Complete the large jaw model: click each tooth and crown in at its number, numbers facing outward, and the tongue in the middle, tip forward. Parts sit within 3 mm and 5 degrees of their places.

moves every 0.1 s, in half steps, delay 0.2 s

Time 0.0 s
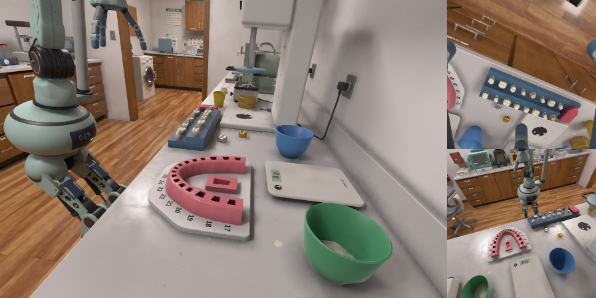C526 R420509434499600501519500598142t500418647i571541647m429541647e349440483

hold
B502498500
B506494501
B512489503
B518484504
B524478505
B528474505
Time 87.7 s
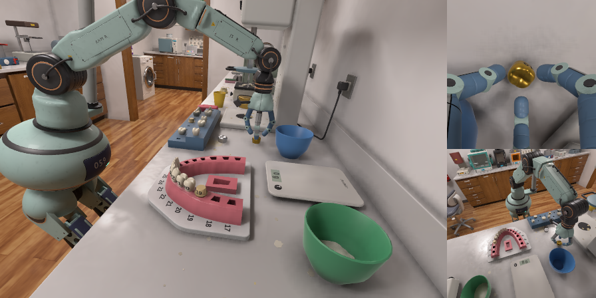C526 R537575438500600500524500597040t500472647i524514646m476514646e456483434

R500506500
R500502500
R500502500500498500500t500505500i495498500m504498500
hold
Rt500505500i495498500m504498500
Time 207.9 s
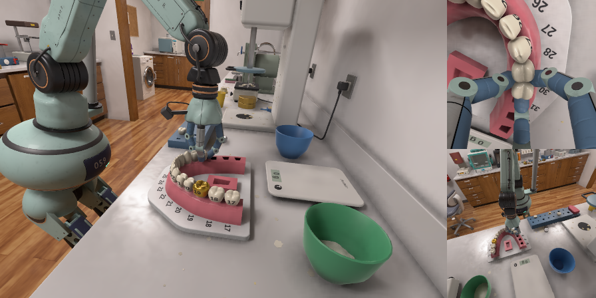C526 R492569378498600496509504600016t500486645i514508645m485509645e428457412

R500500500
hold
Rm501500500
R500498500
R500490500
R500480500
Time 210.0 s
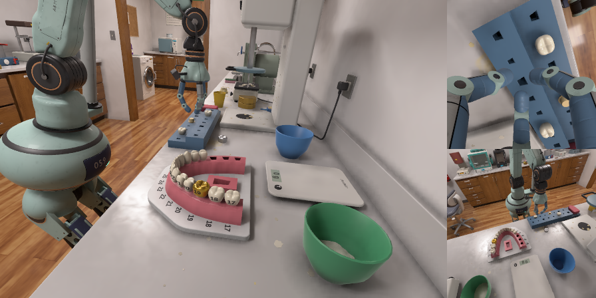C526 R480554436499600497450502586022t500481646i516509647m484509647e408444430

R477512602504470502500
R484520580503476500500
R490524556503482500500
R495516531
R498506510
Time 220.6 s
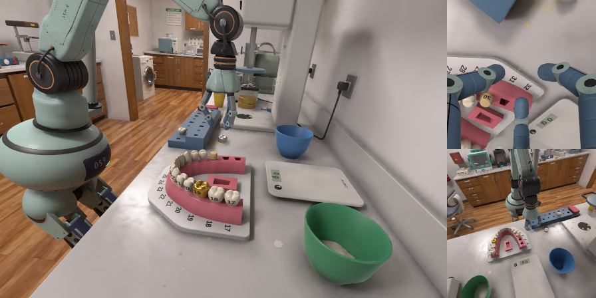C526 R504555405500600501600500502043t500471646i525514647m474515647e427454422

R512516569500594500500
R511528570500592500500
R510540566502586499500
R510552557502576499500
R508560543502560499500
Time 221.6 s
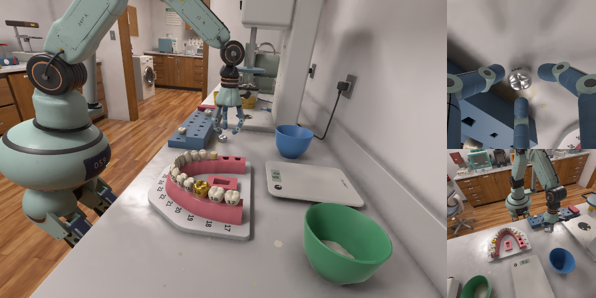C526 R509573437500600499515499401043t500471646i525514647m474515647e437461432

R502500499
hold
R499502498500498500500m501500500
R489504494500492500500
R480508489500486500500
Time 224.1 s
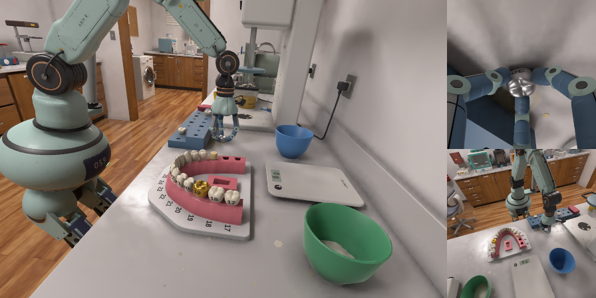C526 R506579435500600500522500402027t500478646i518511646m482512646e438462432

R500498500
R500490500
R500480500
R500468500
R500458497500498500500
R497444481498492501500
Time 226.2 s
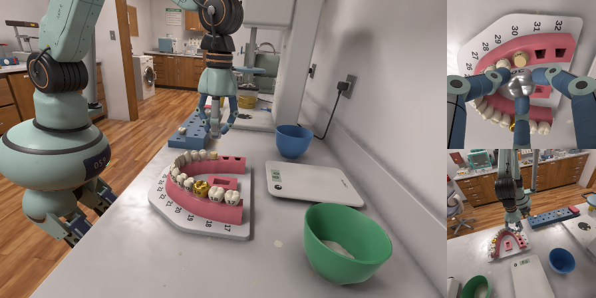C526 R500552381499600500583501445027t500478646i518510646m482511646e427456413

R500510503503502500500
R500522503506504500500
R500532503504502502500m528479479
R500534503
R500528500
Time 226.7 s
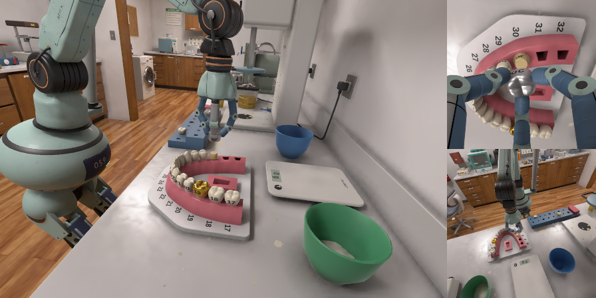C526 R500555381499600502583502444027t500478646i518510646m482511646e428456412

R500518500
R500510500
hold
hold
hold
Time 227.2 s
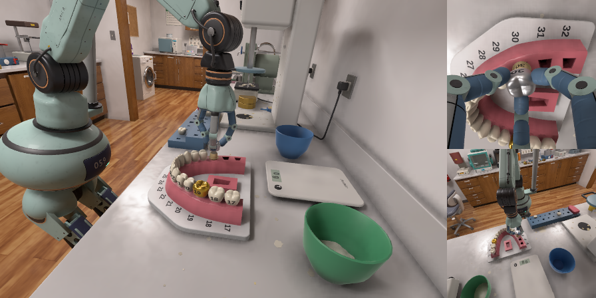C526 R500561381498600503583503444027t500478646i517510646m481511646e430458411

R499506498
R499512498500498500500
R499514498
R499514498
R500516500
R500522500i473482481
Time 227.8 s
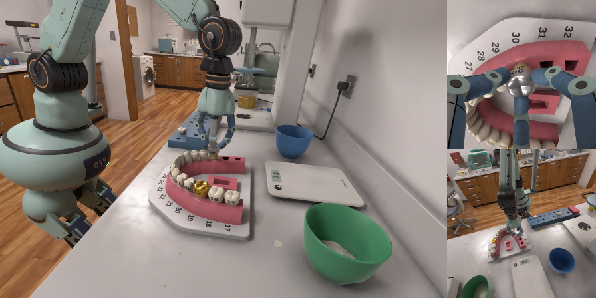C526 R499563381498600503583503445027t500478646i517510646m481511646e431459411

R498526501500500500500
R498522501
R497516500
R497512500
R497496500i475484483m528482480
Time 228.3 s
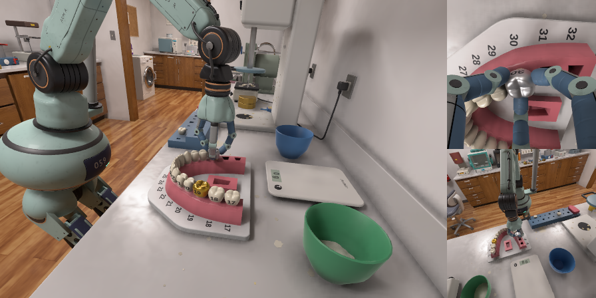C526 R500568381499600502583502445027t500477646i517510645m481510646e432460411

R496488501
R497484500
R500482500
hold
R500490503
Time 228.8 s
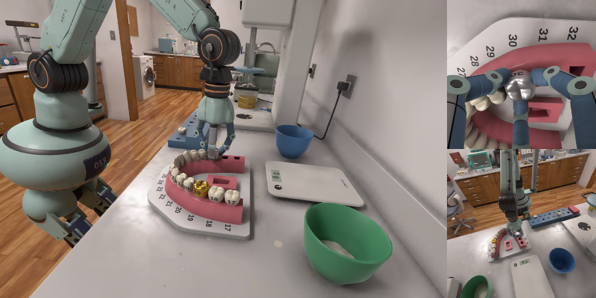C526 R499568380499600502583502445024t500479646i516509645m482509645e432460411

hold
hold
R500500503t500515493i484489491m518488490
R500506503t500503499i497498499m503498499
Rt500498500i501501500m499501500
R500496500t500497499i502501499m497501500
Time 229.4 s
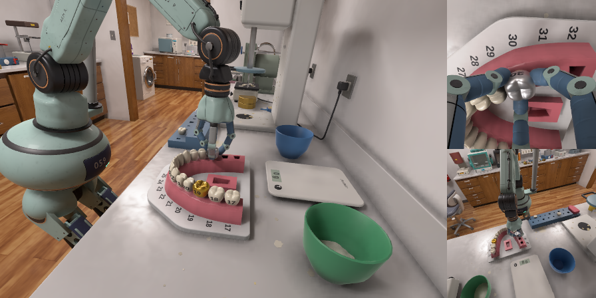C526 R499568381499600502583502445025t500478646i517509646m482509645e432460411

hold
hold
R500490500t500501500
R500480500
R499470498
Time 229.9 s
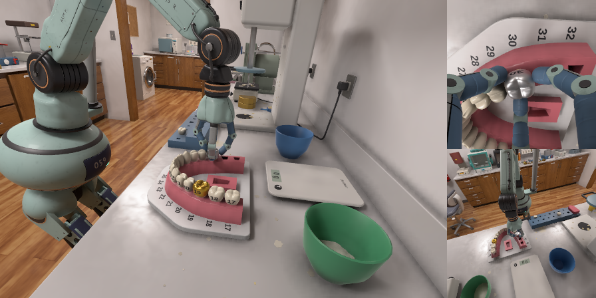C526 R499568381499600502583502445032t500474646i520511646m479511646e432460411

R500462503500498500500t500499501i502502501m500502501
R498456523500492500500t500499501i503502501m499502501
R495452546500486500500i503502501
R490464577500478500500
R489482600500470500500
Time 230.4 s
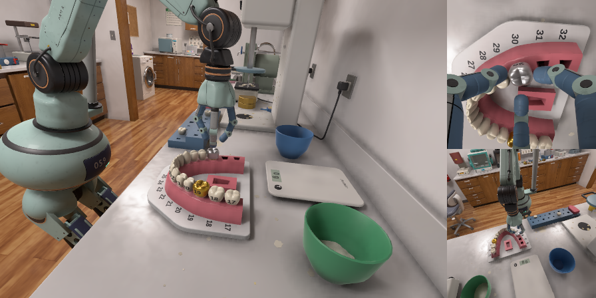C526 R499558384499600502586502448034t500474647i521512646m478512647e429457413

R487494617500464500500
R487498628500460500500
R486500634500460500500
R486500634502460499500
R485500635502458499500
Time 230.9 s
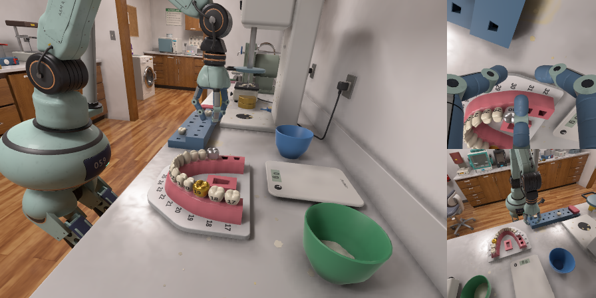C526 R496554413499600501597501477035t500474647i522513646m478512647e421450424

R485502632500460500500
R486500634500460500500
R486502634500458500500
R487506622503462500500
R489512610503468500500
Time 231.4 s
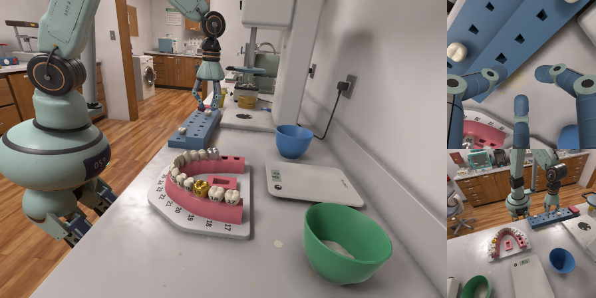C526 R493554446499600499599501511035t500474647i522513646m478512647e418448434

R493520586503474500500
R496524559500482500500
R498516531500490500500
hold
R500500500
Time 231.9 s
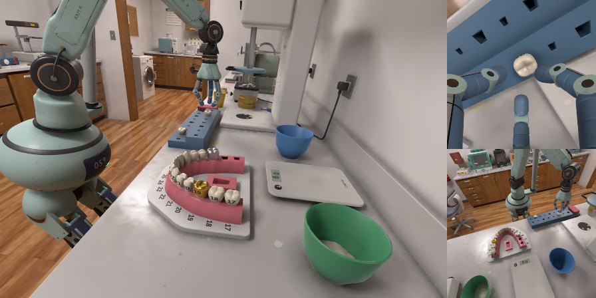C526 R490558473500600498592501539035t500474647i522513646m478512647e421451443

hold
R500502500
R502510499501500502500
R503520497
R502528499
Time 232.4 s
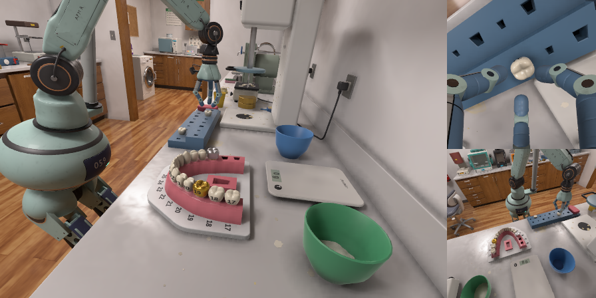C526 R490559474500600499592501540035t500474647i522513646m478512647e422451443

R500532500
R500526500
R500520500
R500514500
R500508500
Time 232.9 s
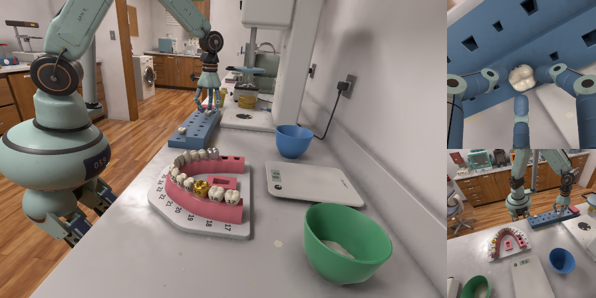C526 R490566473499600499592501540035t500474647i522513646m478512647e425453444

hold
hold
R500500500t500505500i496498500m505498500
hold
Rt500505500i496498500m505497500
Rt500501500i499500500m501499500
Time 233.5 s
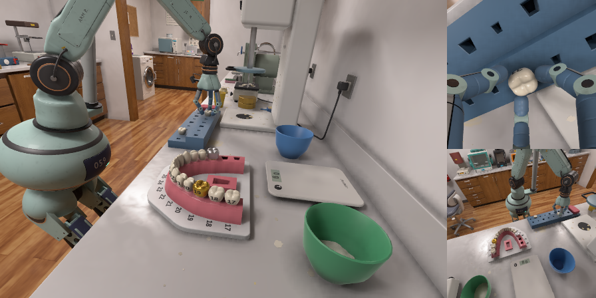C526 R490568473499600500592501540034t500475647i522512646m479512647e426454445

Rt500510495i487493494m513492493
Rt500519490i476486486m524486485
Rt500525486i469482479m531482478
hold
hold
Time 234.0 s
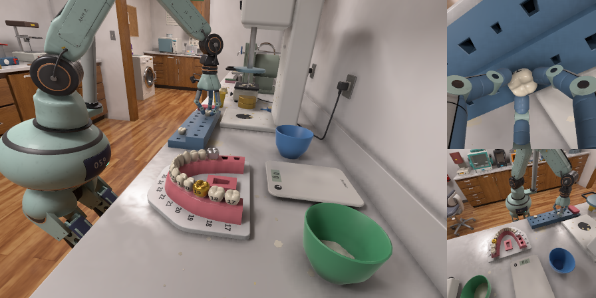C526 R490568473499600500592501540025t500480646i519511646m483511646e426454445

R499486498m529482479
R499470498
R502452499
R502442496
R504440478498510501500
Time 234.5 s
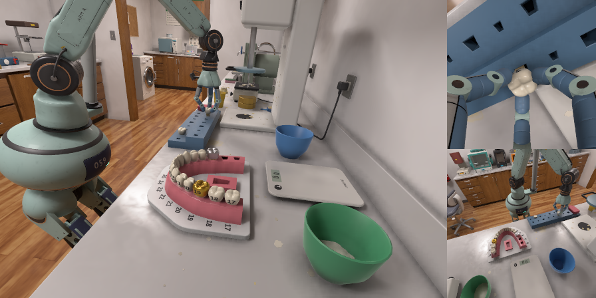C526 R490565473499600500592501540025t500480646i518510646m483511646e424453444

R509444455498520501500
R515460426500532500500
R518478402500542500500
R522492385500550500500
R526498371500556500500
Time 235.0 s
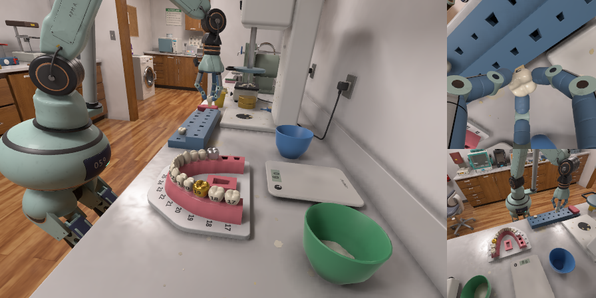C526 R492550464499600500596501526025t500480646i518510646m483511646e418449439

R526500369499556498500
R526500369497556500500
R526500369497556500500
R526502366497558500500t500523488i470485480m529481479
R525500367499558498500
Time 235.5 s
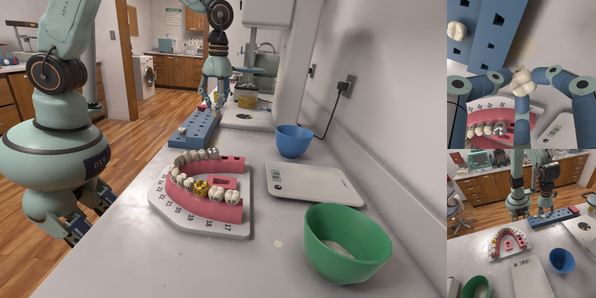C526 R499549427499600501596501471025t500480646i518510646m483511646e420449430

R525502370500556500500
R524506378498552501500
R522512394497546500500
R517520419497536500500
R513524441499526498500
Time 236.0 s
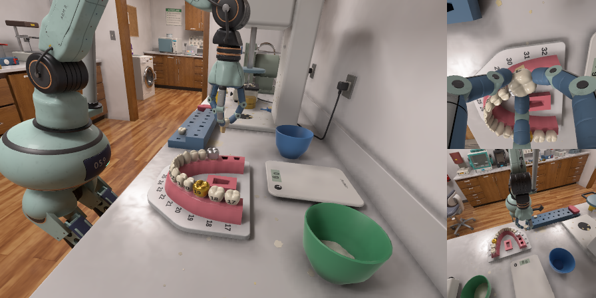C526 R506550392499600501569502428025t500480646i518510646m483511646e428455418

R508516469499514498500
R502506490
hold
hold
R497510503499496496500
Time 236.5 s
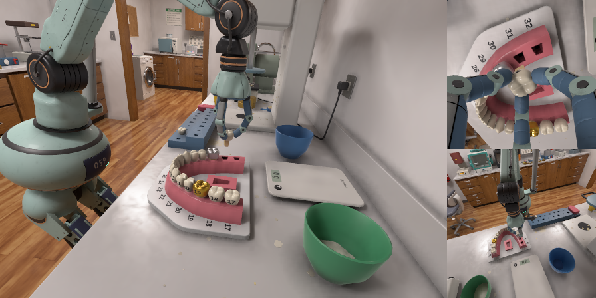C526 R508554381499600501556501417025t500480646i518510646m483511646e433460412

R494520505501496492500
R493526504
R497530503
R500526500
R500518500
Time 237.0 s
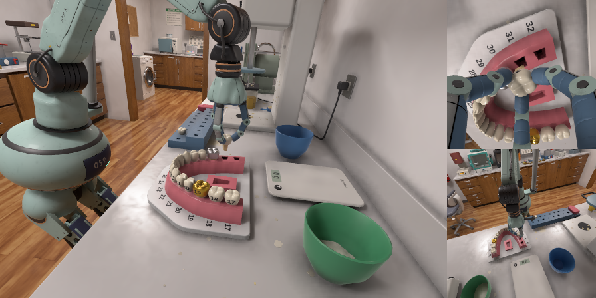C526 R507558382503600501557499418025t500480646i518510646m483511646e431459412

R500508500
hold
hold
R502506499
R500514497
R500518497
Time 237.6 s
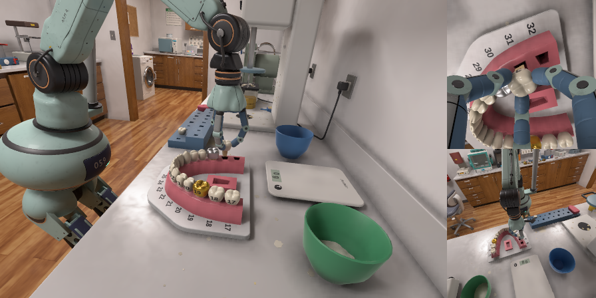C526 R507561382503600501557499418025t500480646i518510646m483511646e433460412

R500520500
R500522500
R500522500
R498522501
R498520501
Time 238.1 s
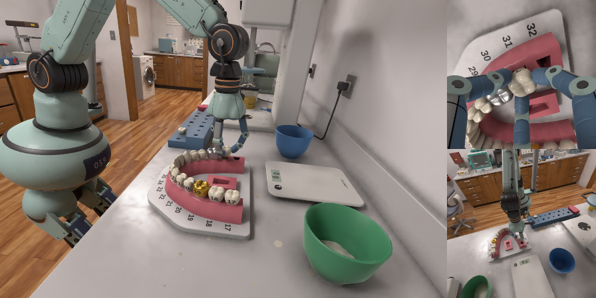C526 R507566382503600501557499418025t500480646i518510646m483511646e434462411

R500518500
R500516500t500523487i471483480m529482479
R500508500
R500502500
R500496500
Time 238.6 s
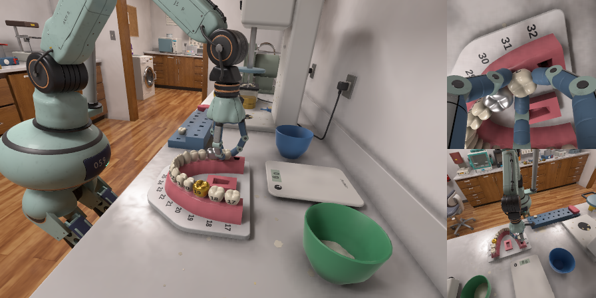C526 R507568382503600501557499418025t500480646i518510646m483511646e435462411

R500494500
R500492500
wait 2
R500496500t500512495i484491492m516490492
Rt500501500i499500500m501500500
Rt500498500i502501500m498501500
Rt500497499i502501499m498501499
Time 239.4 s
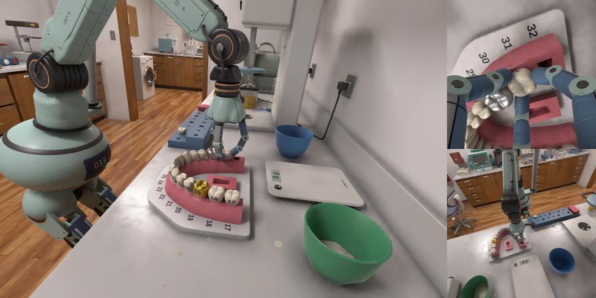C526 R507568382503600501557499418025t500480646i518510646m483511646e435462411

R498500501m499501499
Ri501501500
R500500500t500501500
R500492500t500501500
R499482498t500500501i501500500m499500500
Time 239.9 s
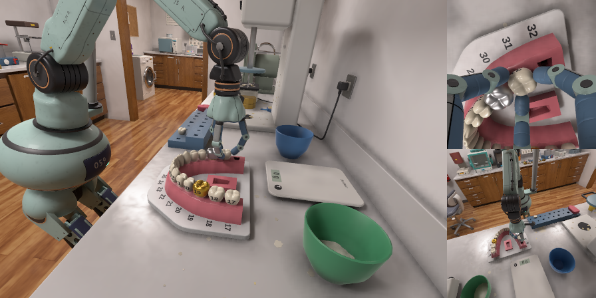C526 R507567382503600501557499418031t500476645i520512646m480512646e435462411

R499470498t500498501i501501501m498500501
R498460501500498500500i500500501m500499500
R494456508498484501500i500500501m499500501
R489456518497466500500
R480468528496448501500
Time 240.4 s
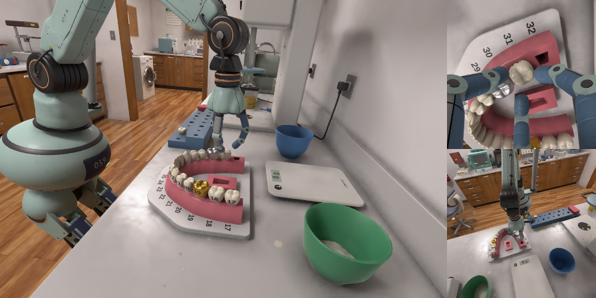C526 R507561382503600501558499418033t500476646i522512647m479512646e432460412

R473484536494430500500
R469494543493416501500
R464498547491408502500
R461500550493406504500
R464500550493406504500
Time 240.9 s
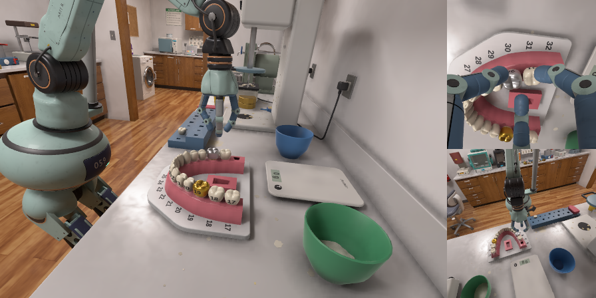C526 R501554390504600498591496460034t500475646i521512647m478513647e425453417

R465500549491404505500
R463500548491404505500
R463500548492406507500
R463500548491406508500
R464500550491406508500
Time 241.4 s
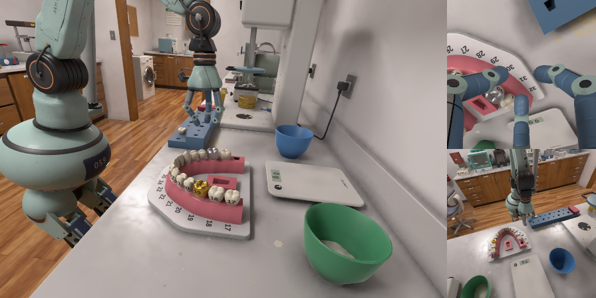C526 R491554403504600494588499547034t500475646i521512647m478512647e415447424

R464500550492406509500
R464500547492406509500
R464502547492406509500
R464502550491406511500
R464500550491406511500
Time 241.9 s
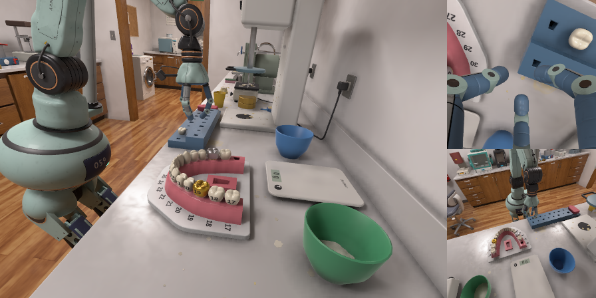C526 R482554415504599490528508596034t500475646i521512647m478512647e406443428

R467504544492414512500
R470512539494424511500
R477520531494440508500
R484524522497458505500
R491516511498478504500
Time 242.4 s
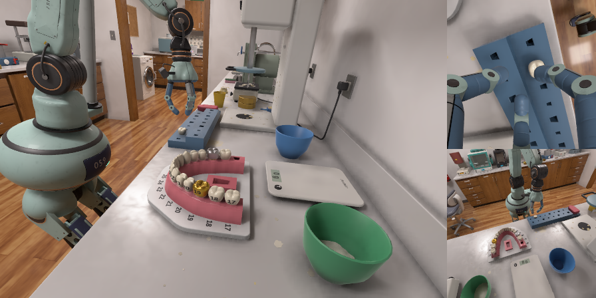C526 R472555429505599486440514579034t500475646i521512647m478512647e399441430

hold
hold
R500500500
R501502502
R501512504502500499500
R500522506
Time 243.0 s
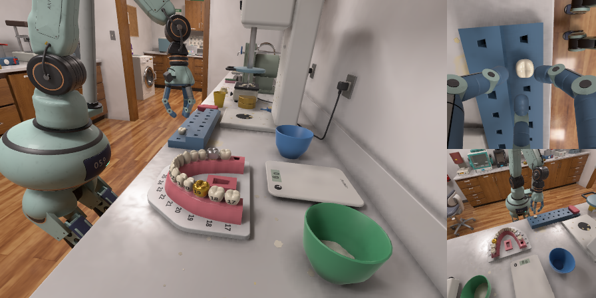C526 R470558431505599485425514565034t500475646i521512647m478512647e400441431

R501534504
R501540502
R501538502
R500536500
R500530500
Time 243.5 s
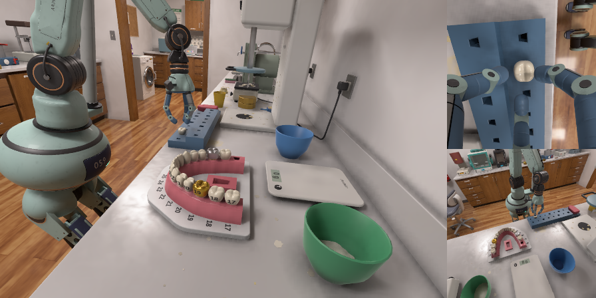C526 R470564432506599486425514565034t500475646i521512647m478512647e405443431

R500522500
R500512500
R500508500
hold
hold
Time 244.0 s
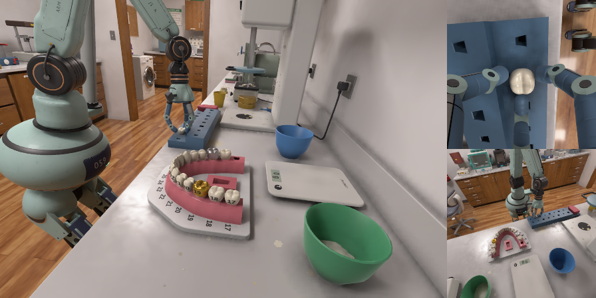C526 R470572432506599486425514565034t500475646i521512647m478512647e410444432

Rt500504500i495497499m505497499
hold
Rt500504501i495497500m505497500
Rt500499500i500501500m502499500
Rt500509496i488493494m511494494
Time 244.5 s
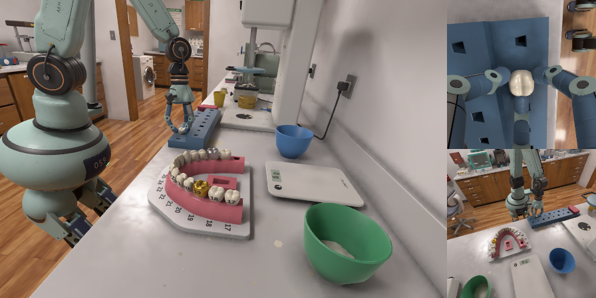C526 R470573432506599486425514565027t500478647i519511647m482511647e410445432

Rt500519490i477486485m522487485
Rt500519490i476486484m523487485
Rt500517492i478487487m520488488
Rm519489489
hold
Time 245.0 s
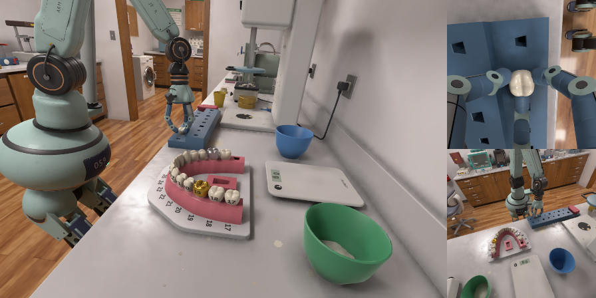C526 R470573432506599486425514565023t500480646i517510646m484509645e410445432

hold
R500488500
R500476500
R498462501
R500452500
R500444500
R502438499500502500500
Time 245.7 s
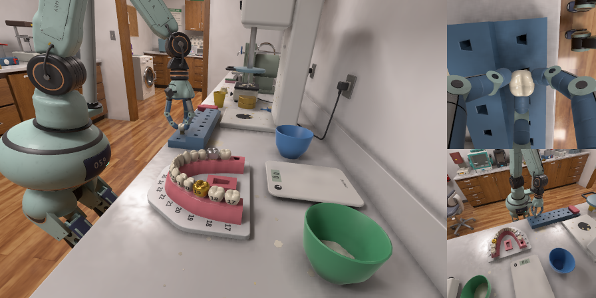C526 R470568432506599486425514565023t500480646i517510646m484509645e406443432

R514438485502512499500
R526442469503526500500t500518492i477486486m520488488
R545460451504540502500t500520490i474484483m523486485
R560480438504552502500t500518491i477486486m520488488
R570494426504564502500t500520489i475484483m523486485
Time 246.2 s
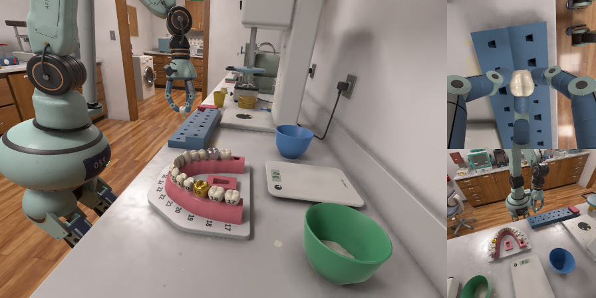C526 R473552429505599486432514572023t500480646i517510646m484509645e398441430

R577498418503570500500t500518491i477486486m520488488
R580500415501574502500t500520490i475484483m523486486
R578500416500572503500t500522488i472482480m526485483
R578502416497572503500t500524487i471482478m527484481
R578502416497572503500i471482479
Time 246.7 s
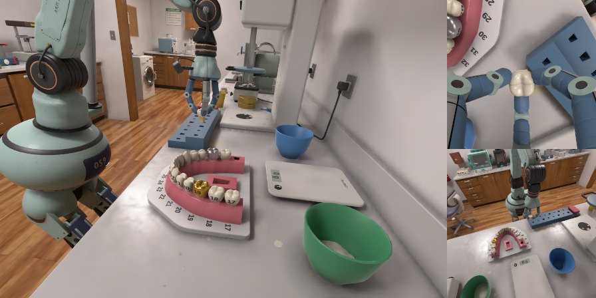C526 R491549409496599490485509598023t500480646i517510646m484509645e416448426

R572506421496566501500
R564512431496558501500m526484482
R551520445496546501500
R535524461496532501500
R518516481497516500500
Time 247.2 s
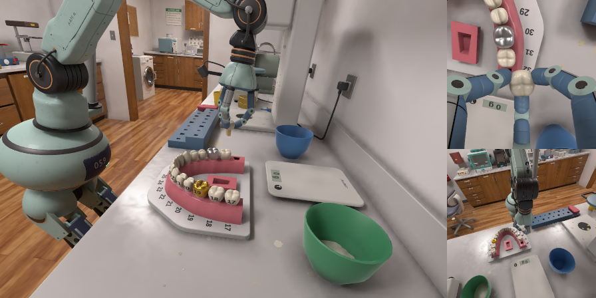C526 R509550390488599493541512591023t500480646i517510646m484509645e438464415

Rt500518491i477485485m520488488
Rt500516492i479486487m518489490
hold
R500502500
R502510496501500502500
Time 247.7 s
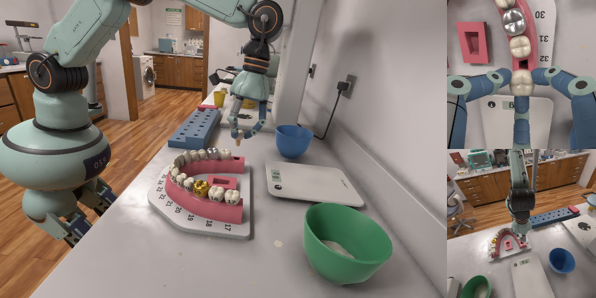C526 R515554383485599493558514580023t500480646i517510646m484509645e444471412

R503518495
R502528496501500502500
R500532500
R500524500
R500516500
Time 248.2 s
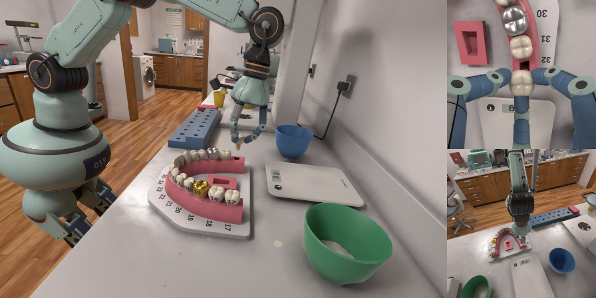C526 R516558382484599494558514580023t500480646i517510646m484509645e445473411

hold
R500504500
hold
hold
R500506500
R500514500
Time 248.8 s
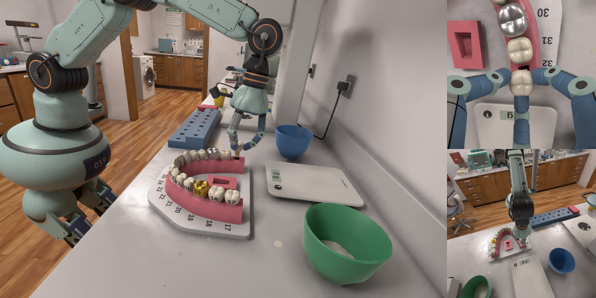C526 R516562382484599494558514580023t500480646i517510646m484509645e446474411

R500518500
R500520500
R500520500
R500520500
R500522500
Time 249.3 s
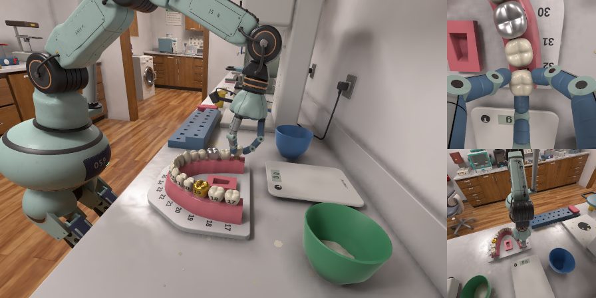C526 R516565382484599494558514580023t500480646i517510646m484509645e447475411

R500522500
R500518500t501518491i478484485m519488488
R500516500t501521489i475483483m522487486
R499508498t501523488i472482481m525485484
R499500498t501524487i471482479m526485483
